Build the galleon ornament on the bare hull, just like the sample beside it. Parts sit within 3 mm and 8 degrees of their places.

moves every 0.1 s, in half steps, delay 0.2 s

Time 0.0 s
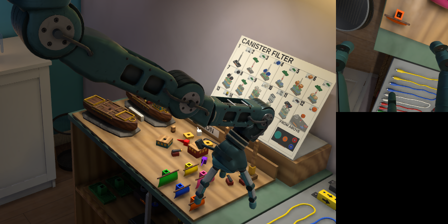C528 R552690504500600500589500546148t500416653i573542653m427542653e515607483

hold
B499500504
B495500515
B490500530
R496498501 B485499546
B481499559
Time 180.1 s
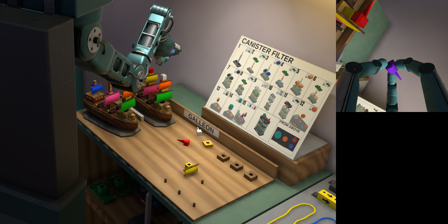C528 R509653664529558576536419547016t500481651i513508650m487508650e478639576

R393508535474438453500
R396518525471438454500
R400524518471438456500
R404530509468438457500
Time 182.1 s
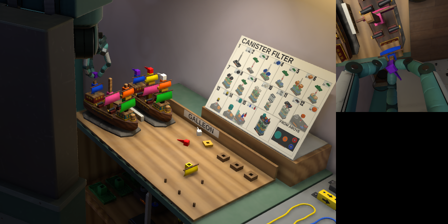C528 R443674654500600500400500501016t500481651i513508650m487508650e437621590

R499518497500512500500m506495496
R499520497500510500500m506495496
R501518498m506495496
R500516500m506495497
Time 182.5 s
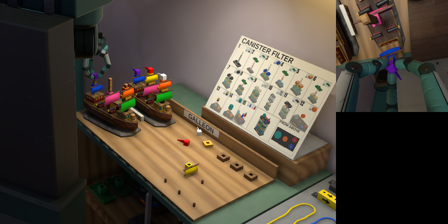C528 R442677654500600500400500507016t500481651i513508650m487508650e437620590

R500518500m506495497
Rm505495497
R500508500m506494497
Rm506494497
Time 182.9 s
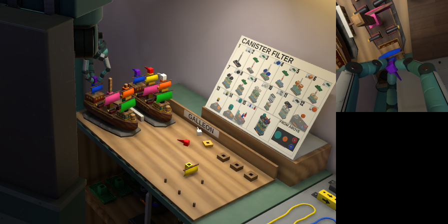C528 R442680653500600500400500507016t500481651i513508650m487508650e437620590

Rm506494497
Rt500504498i496497498m504496497
Rt500501499i499499499m501499499
Rt500499500i501500500m499500500
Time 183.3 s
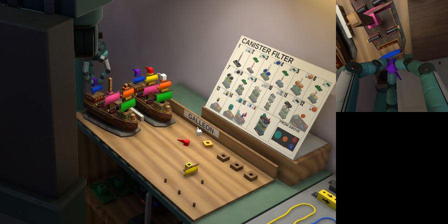C528 R442681654500600500400500507016t500481651i513508650m487508651e437620590

Rt500499500i501501500m499501500
Rt500498500i502501500m498501500
Rt500497500i502501500m498501500
Ri502501500m498501500
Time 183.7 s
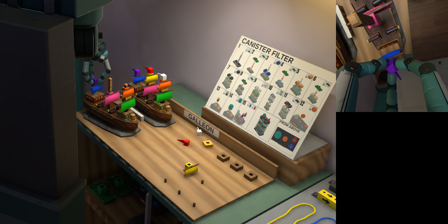C528 R442681654500600500400500507020t500479651i515508651m485509651e437620590

Ri503502501m497502501
R500496500t500499501i504502501m496502501
R500484500t500499501i504502501m496502501
R500472500t500499501i504502501m497502501
R501460498
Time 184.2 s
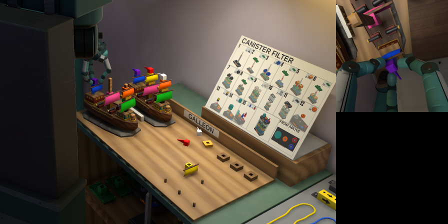C528 R442680654499600500400500507027t500477652i518510651m482511651e437620590

R501454498
R500468500t500499500
R500488500
hold
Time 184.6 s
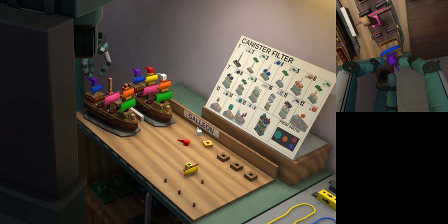C528 R442672653499600500400499507032t500476652i521512652m479512652e437620590

hold
R500500500t500503501m499501500
Rt500504500
Rt500510495
Rt500510495
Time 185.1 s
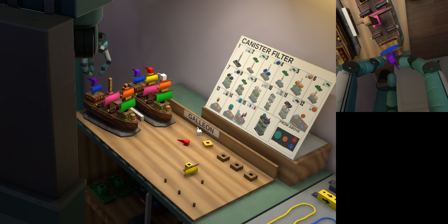C528 R442672653500600500400500507032t500476653i521512652m479512652e437619590

Rt500510495
Rt500510494
Rt500510494
Rt500509494
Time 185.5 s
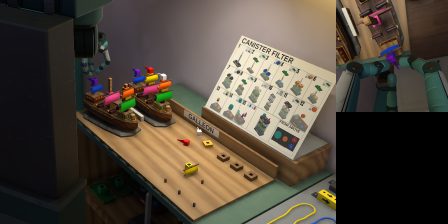C528 R442672653500600500400500507025t500488647i521512652m478512652e437619590

Rt500509493
Rt500509493
Rt500508494
Rt500506495
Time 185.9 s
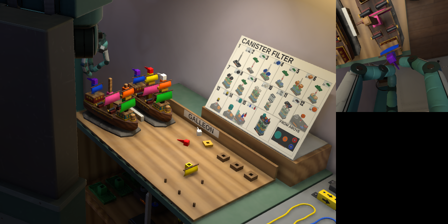C528 R442672653500600500400500507017t500500639i521512652m478512652e437619590

R503498499t500506496
R521492495507498498500t500506494
R540484488516496497500t500506493
R569472477520492496500t500506495i501501501
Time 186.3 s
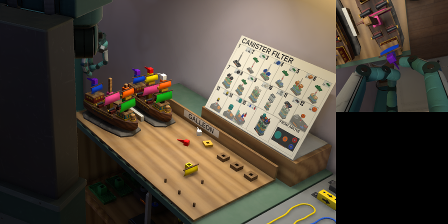C528 R443671653500600500400500507022t500508633i521512652m478513652e437620590

R595460470520490492500t500506494
R614464464519488488500t500506494
R621474462515488486500t500506494
R623484462510488484500t500506494
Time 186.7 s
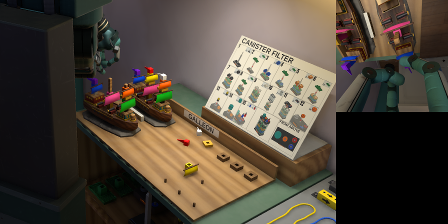C528 R458665649503599514400503502028t500516625i522513653m478513652e444635583

R624486465508488484500t500505494
R624488465504488482500t500505494
R624488465501490484500t500505494
R624490465497490484500t500504494
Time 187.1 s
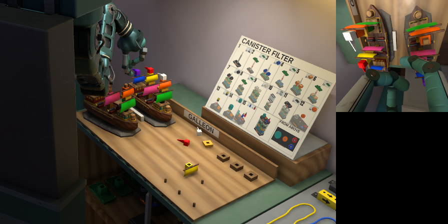C528 R484661642512597522401514493032t500523618i522513653m478513652e455645575

R624494465494490485500
R617516469494490487500t500502497
R605546471493490489500t500501497
R592578473492492493500
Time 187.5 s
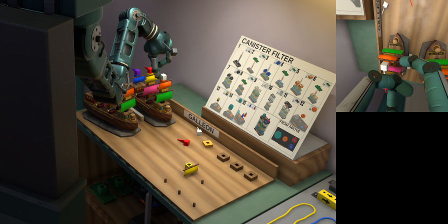C528 R512661634521596521404524485036t500527611i522513653m478513652e468650569

R582594478491492495500
R577604478491492497500t500501497
R575606479490494499500
R574602481489494502500t500501497
